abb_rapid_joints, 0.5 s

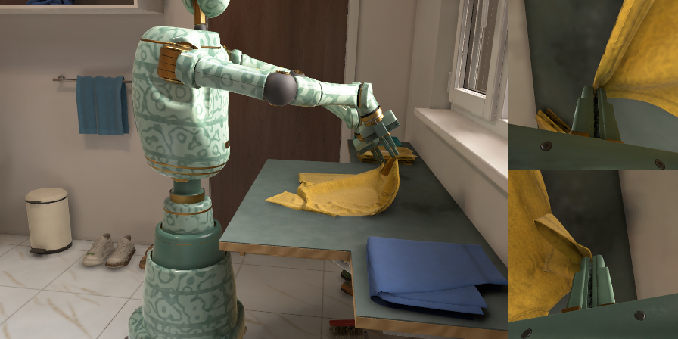R joints 85 16 -87 61 78 -67 -22, 697 -93 973, 54 12 -83, 84 0 55, 2. L joints 81 16 -104 50 69 -66 -12, 696 235 871, 52 29 -81, -84 0 -54, 2. Torso joints 356. Base. Camera 501 -1559 1289, -16 95 -26, 99 16 1
T_ROB_R: MoveAbsJ [84.8,16.1,-86.9,60.9,78.1,-67.2,-21.8], vmax, fine, tool0;
T_ROB_R: g_MoveTo 2.0;
T_ROB_L: MoveAbsJ [81.4,16.4,-104.3,49.7,69.0,-66.0,-12.4], vmax, fine, tool0;
T_ROB_L: g_MoveTo 2.3;
Set_torso [356.3];
Set_base [0.0,0.0,0.0];

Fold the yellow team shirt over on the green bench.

T_ROB_R: MoveAbsJ [82.6,22.5,-89.3,76.5,72.4,-70.6,-9.4], vmax, fine, tool0;
T_ROB_R: g_MoveTo 0.5;
T_ROB_L: MoveAbsJ [81.1,22.3,-105.1,62.4,65.4,-67.8,-4.6], vmax, fine, tool0;
T_ROB_L: g_MoveTo 0.0;
Set_base [0.1,0.0,0.0];
